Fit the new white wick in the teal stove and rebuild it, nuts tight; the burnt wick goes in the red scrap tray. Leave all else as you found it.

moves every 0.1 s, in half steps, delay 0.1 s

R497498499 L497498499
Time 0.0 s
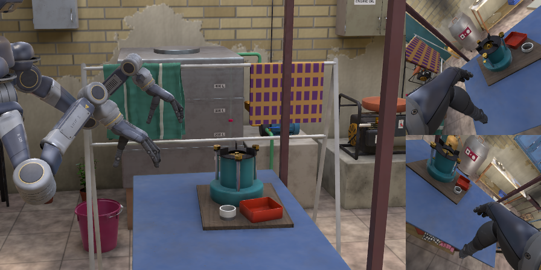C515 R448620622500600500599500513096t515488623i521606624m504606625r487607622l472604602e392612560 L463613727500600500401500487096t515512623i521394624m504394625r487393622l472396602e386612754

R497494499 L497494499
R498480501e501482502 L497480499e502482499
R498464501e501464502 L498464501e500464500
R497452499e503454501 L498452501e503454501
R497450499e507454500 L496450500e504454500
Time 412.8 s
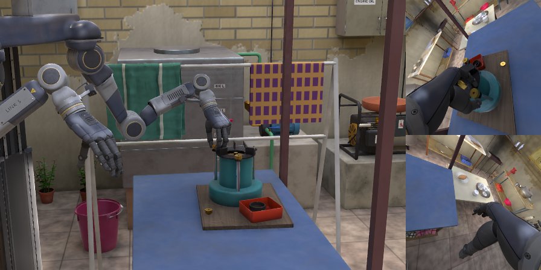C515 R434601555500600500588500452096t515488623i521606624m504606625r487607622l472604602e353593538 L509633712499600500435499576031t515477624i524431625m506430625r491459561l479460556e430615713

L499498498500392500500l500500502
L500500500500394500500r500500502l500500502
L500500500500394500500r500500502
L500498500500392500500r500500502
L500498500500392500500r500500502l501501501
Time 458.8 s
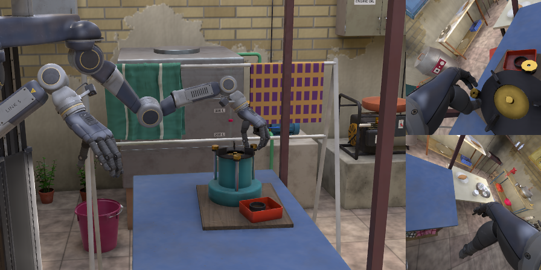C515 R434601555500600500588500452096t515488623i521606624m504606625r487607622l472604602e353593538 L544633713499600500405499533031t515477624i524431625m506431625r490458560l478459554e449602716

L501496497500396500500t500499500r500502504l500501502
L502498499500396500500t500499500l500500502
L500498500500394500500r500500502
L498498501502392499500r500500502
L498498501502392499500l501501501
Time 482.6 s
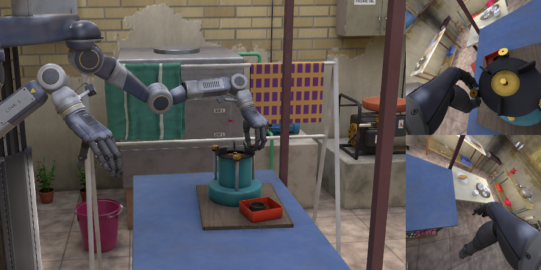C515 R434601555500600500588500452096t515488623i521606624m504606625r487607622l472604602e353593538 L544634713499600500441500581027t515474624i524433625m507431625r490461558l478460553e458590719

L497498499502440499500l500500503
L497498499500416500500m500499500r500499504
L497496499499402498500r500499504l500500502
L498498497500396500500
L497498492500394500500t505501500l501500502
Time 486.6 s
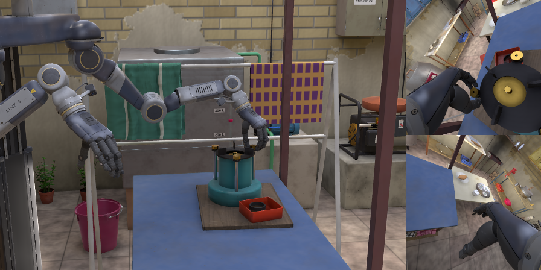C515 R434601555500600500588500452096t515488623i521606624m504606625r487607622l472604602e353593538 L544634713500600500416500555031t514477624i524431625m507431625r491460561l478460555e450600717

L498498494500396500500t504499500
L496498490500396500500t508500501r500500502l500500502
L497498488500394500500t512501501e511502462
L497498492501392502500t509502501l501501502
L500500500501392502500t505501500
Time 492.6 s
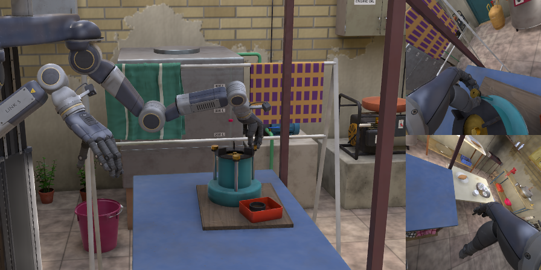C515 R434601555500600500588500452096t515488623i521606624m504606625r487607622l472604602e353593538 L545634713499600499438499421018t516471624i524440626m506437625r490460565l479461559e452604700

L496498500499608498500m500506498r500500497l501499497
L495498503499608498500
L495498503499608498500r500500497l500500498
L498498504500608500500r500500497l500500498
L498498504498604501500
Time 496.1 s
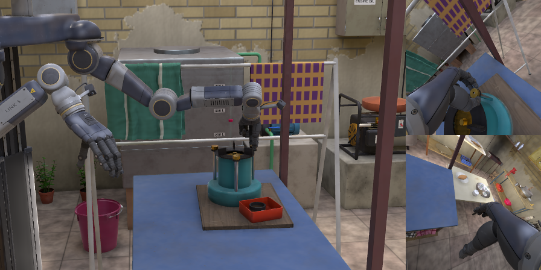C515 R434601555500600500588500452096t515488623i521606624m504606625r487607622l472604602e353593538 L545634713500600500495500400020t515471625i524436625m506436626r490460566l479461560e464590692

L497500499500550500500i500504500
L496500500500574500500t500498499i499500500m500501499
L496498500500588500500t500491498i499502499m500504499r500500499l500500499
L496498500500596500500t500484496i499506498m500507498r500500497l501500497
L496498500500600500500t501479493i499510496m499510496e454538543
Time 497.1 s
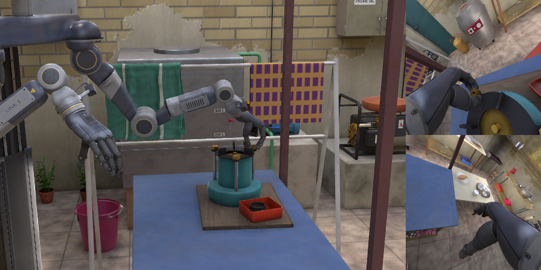C515 R434601555500600500588500452096t515488623i521606624m504606625r487607622l472604602e353593538 L544634712500600500407500463015t520469624i524439625m506437625r491460561l480460555e446609705

hold
Li498509498r500499498l500499498
L499496503
hold
Lt493482494r500499499l500499499
hold
L498496504
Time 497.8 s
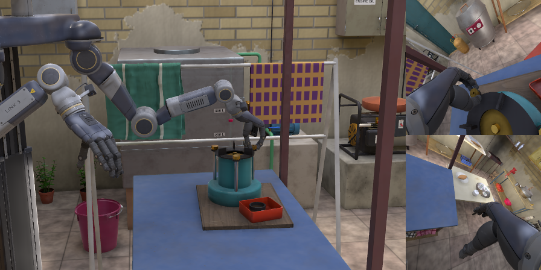C515 R434601555500600500588500452096t515488623i521606624m504606625r487607622l472604602e353593538 L544634712500600500407500463015t518469624i523440625m505438625r490459557l478459552e446609705

Li499508497r500499499
L498496504500524500500
L498498504500564500500t493481493
L498496504500570500500
L499496506501538497500
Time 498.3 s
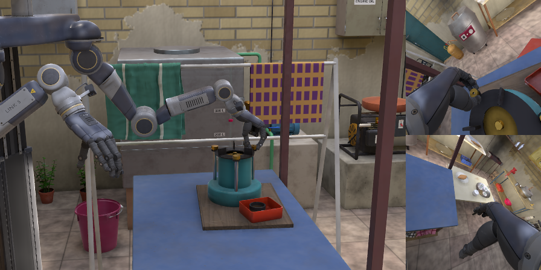C515 R434601555500600500588500452096t515488623i521606624m504606625r487607622l472604602e353593538 L544634712499600500401499484015t518469624i524440625m505438625r490458556l478458551e445608707

hold
Lt491481493m501507497
hold
L498496504500524500500
L498498504499564503500
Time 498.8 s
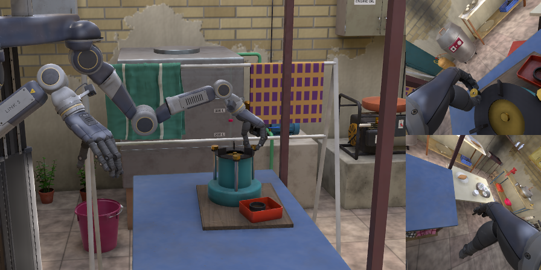C515 R434601555500600500588500452096t515488623i521606624m504606625r487607622l472604602e353593538 L544634712500600500400500500015t518469624i524440625m506438625r490458556l478458551e445608709

L498496504500570500500
L499496506499538498500
L499496506499512498500
hold
hold
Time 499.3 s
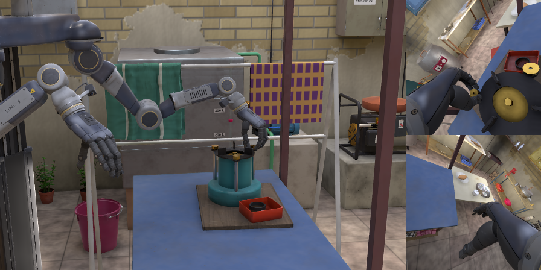C515 R434601555500600500588500452096t515488623i521606624m504606625r487607622l472604602e353593538 L544634712500600500407500538014t520468624i524440625m506438625r490458556l478458551e448604713

L500498504500544500500
L499496506500580500500
L499496506499558498500
L502496506499522498500i499505498m500509496
hold
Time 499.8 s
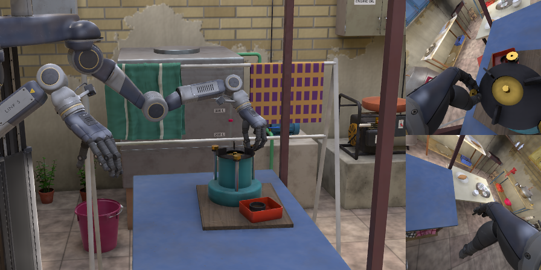C515 R434601555500600500588500452096t515488623i521606624m504606625r487607622l472604602e353593538 L544634712499600500427500568011t521466624i523443624m506437625r490458556l478458551e454597716

hold
hold
Lt487486494i500503499
hold
hold
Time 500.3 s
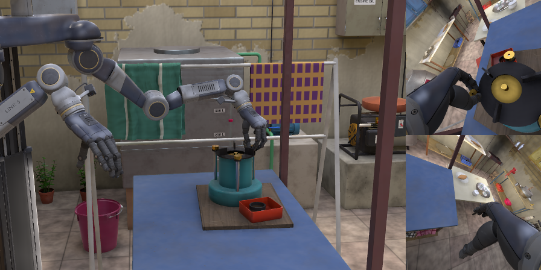C515 R434601555500600500588500452096t515488623i521606624m504606625r487607622l472604602e353593538 L544634712499600499428500570010t521465623i524443624m506437625r490458556l478458551e454596717

hold
hold
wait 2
L500496504502486499500
L500496504502472499500t493490497i500501500m500507498
L502494506500480500500t497496499m500503499
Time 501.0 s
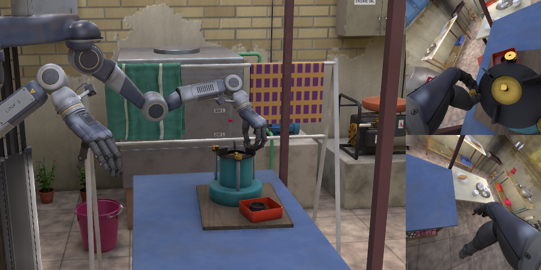C515 R434601555500600500588500452096t515488623i521606624m504606625r487607622l472604602e353593538 L544634712500600500423500564010t520465623i524443624m506437625r490458556l478458551e453597716

L502496506500492500500t501501500i500499500m500500499
L500496504t501502500i500498500m500499500
Lt500503500i500496500m500497500
Lt499504500i500495500m500496500
Lt496511500i500487501m500491500r500500503l500501501
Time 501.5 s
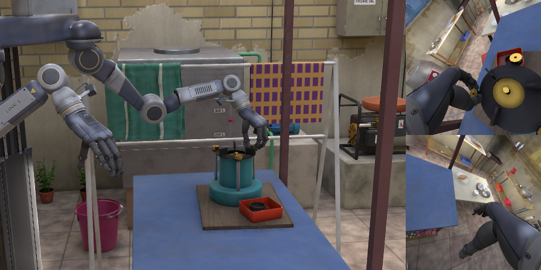C515 R434601555500600500588500452096t515488623i521606624m504606625r487607622l472604602e353593538 L544633713500600500419500559017t522469624i524440624m507434625r490458556l478458551e452599716

Lt493513500i500487501m500494500r500501504l500502505
Lt495508500i500491501r500500505l500501504
Lr500501504l500501503
L497496499r500500504l500500502
L497480499t499499500r500500502
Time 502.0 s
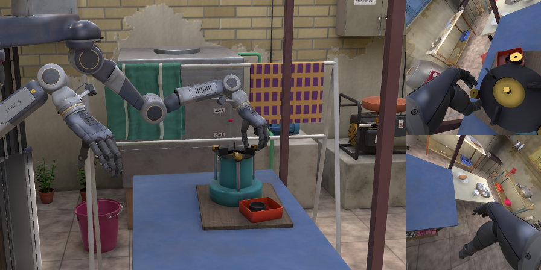C515 R434601555500600500588500452096t515488623i521606624m504606625r487607622l472604602e353593538 L544633713500600500419500559038t516480624i524427625m507427625r490459562l478460555e452599716

L494460499r500500502l501500502
L484444501500498500500
L472434504500496500500t500505500i500496500m500495500r500500502l500500502
L461424506500494500500t500511500i500489500m500489500r500501501l500500502
L454418506500494500500e492498517
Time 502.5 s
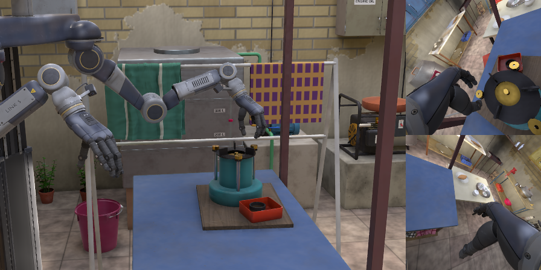C515 R434601555500600500588500452096t515488623i521606624m504606625r487607622l472604602e353593538 L540620713500600500418500558042t515482624i524424626m507424625r490459565l478460558e452598717

L460432504500496500500r500501501
L473454503498496501500
L487478501
L496492500
hold
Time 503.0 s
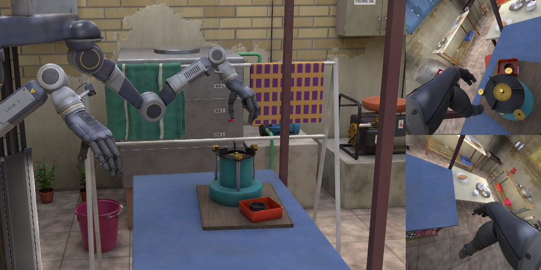C515 R434601555500600500588500452096t515488623i521606624m504606625r487607622l472604602e353593538 L533607714500600500416500555059t515491624i524416625m507416625r490460566l478460559e451598720

hold
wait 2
L497500499
L496500498
hold
hold
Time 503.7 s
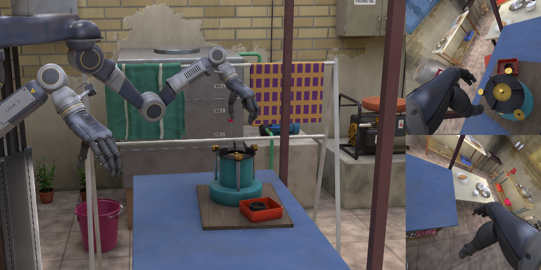C515 R434601555500600500588500452096t515488623i521606624m504606625r487607622l472604602e353593538 L533607714500600500416500555059t515491624i524416625m507416625r490460566l478460559e451598720

hold
hold
hold
hold
hold
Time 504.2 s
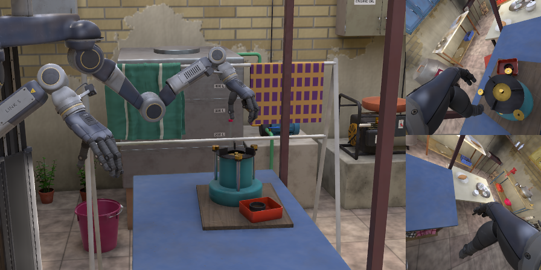C515 R434601555500600500588500452096t515488623i521606624m504606625r487607622l472604602e353593538 L533607714500600500416500555059t515491624i524416625m507416625r490460566l478460559e451598720

hold
hold
hold
hold
hold
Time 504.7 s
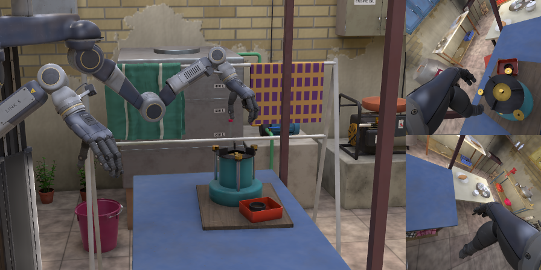C515 R434601555500600500588500452096t515488623i521606624m504606625r487607622l472604602e353593538 L533607714500600500416500555059t515491624i524416625m507416625r490460566l478460559e451598720

done
